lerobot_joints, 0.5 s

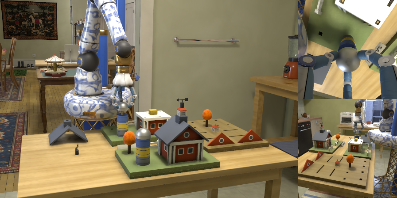R joints -50 9 -8 136 2 34 21, 284 204 149, 0 0 -100, 94 33 0, 45, tips 0 -28 146, 26 16 146, -27 16 146. Torso joints 581. Base. Camera 1735 368 488, -98 -3 -21, -4 100 2
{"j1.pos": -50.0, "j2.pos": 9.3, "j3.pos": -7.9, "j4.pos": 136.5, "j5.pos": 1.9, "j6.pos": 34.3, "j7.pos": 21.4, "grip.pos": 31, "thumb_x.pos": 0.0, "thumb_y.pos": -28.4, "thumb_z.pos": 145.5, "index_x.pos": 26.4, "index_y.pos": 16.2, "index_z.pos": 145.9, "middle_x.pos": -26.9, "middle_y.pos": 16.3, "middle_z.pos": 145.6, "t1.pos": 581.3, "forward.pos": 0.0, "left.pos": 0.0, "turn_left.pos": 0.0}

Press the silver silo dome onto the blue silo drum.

{"j1.pos": -49.4, "j2.pos": 12.4, "j3.pos": -7.5, "j4.pos": 137.4, "j5.pos": 2.9, "j6.pos": 30.2, "j7.pos": 20.3, "grip.pos": 21, "thumb_x.pos": 0.0, "thumb_y.pos": 3.2, "thumb_z.pos": 128.7, "index_x.pos": -13.5, "index_y.pos": -7.0, "index_z.pos": 116.9, "middle_x.pos": 13.0, "middle_y.pos": -6.0, "middle_z.pos": 118.6, "t1.pos": 581.3, "forward.pos": 0.1, "left.pos": -0.1, "turn_left.pos": 0.0}
